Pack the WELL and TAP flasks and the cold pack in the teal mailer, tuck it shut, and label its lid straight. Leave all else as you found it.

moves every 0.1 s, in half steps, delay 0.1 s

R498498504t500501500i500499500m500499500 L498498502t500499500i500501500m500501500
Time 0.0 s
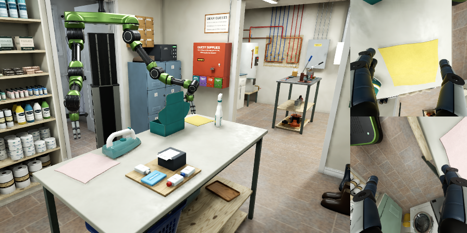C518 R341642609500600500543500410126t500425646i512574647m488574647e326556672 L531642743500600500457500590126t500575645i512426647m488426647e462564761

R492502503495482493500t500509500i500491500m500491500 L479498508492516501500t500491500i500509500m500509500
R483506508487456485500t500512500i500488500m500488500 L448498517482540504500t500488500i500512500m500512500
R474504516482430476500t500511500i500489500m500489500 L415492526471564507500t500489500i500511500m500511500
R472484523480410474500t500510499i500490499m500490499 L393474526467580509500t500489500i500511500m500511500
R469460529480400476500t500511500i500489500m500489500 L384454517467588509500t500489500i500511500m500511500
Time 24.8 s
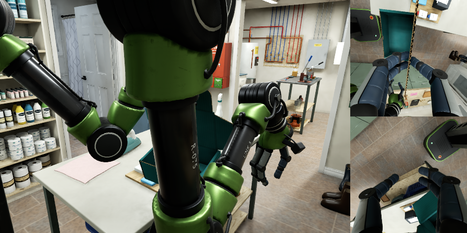C518 R565590392500600500410500456040t500471646i512528646m488528646e506584330 L504540439511598518554479582000t500509645i512495646m488495646e453566398

B510464517
B510467516
B509470514
B507474513
B506476511
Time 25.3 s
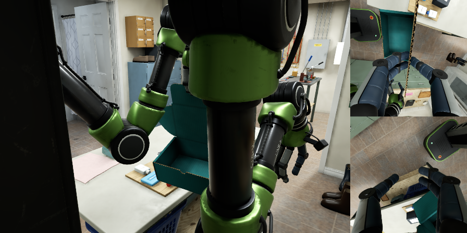C518 R579590396500600500413500451040t500471646i512528646m488528646e523584330 L516540439510598518549479585000t500509645i512495646m488495646e466566395

B506479510
B505482509
B504486507
B503488506
B503492504
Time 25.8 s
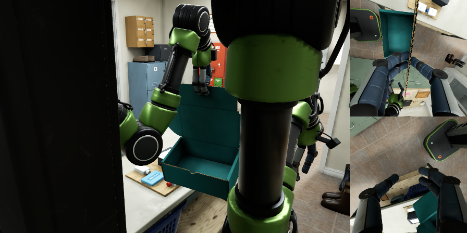C518 R586590398500600500415500448040t500471646i512528646m488528646e531584330 L522540439510598519546479586000t500509645i512495646m488495646e473566393

B501495503
hold
hold
hold
hold
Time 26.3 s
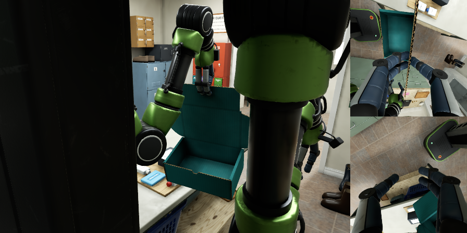C518 R587590398500600500415500447040t500471646i512528646m488528646e533584331 L522540439510598519546479586000t500509645i512495646m488495646e474566393

hold
hold
B501499501
B503497502
B506494504
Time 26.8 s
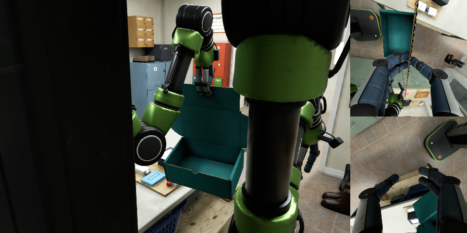C518 R587590399500600500415500447040t500471646i512528646m488528646e533584331 L522540439510598519546479586000t500509645i512495646m488495646e475566393

B509490507
B512487509
B515484511
B518481513
B522477516
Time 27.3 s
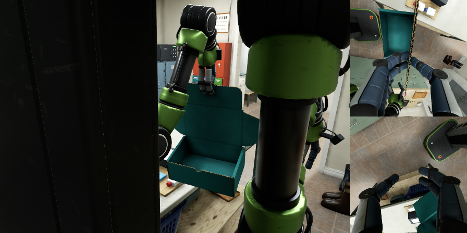C518 R592590405500600500417500445040t500471646i512528646m488528646e542584337 L527540444509598519543479588000t500509645i512495646m488495646e481566397

B525475519
B527472521
B529469522
B532466524
B536464526
